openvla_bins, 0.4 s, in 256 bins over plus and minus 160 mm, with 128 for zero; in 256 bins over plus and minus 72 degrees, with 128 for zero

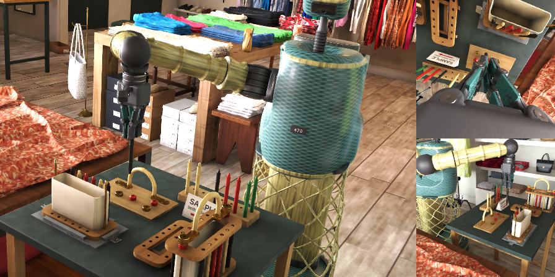R -216 -19 1479, -9 93 36, -84 -27 48, 5. Base. Camera 801, 10 -93 -36

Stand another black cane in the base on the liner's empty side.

59 117 97 128 128 128 0 128 128 128
